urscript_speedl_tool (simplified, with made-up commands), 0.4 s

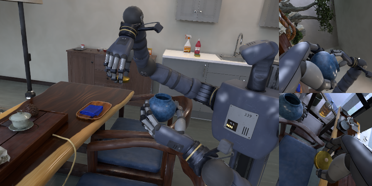R -44 194 697, -2 100 4, -31 3 -95, 47, tips 16 16 124, 22 78 126, 4 79 126, -13 71 122, -28 72 109. L 82 227 546, -15 -51 85, 98 0 18, 71, tips 16 -6 125, 20 -92 126, 4 -92 125, -13 -88 122, -27 -88 109. Camera 1352, 3 34 94, 100 -7 0

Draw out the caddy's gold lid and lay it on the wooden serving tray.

right: speedl(in_tool([-0.201, -0.118, 0.071, 0.01, 0.02, 0.66]), a=5)
right: rq_move(169)
right: set_thumb([0.000, 0.000, 0.000])
right: set_index([0.000, 0.000, 0.000])
right: set_middle([0.000, 0.000, 0.000])
right: set_ring([0.000, 0.000, 0.000])
right: set_little([0.000, 0.000, 0.000])
left: speedl(in_tool([0.000, 0.000, 0.000, 0.00, 0.00, 0.00]), a=5)
left: rq_move(105)
left: set_thumb([-0.004, -0.001, 0.000])
left: set_index([0.003, 0.001, -0.002])
left: set_middle([0.000, 0.000, 0.000])
left: set_ring([0.004, 0.004, 0.000])
left: set_little([0.000, 0.000, 0.000])
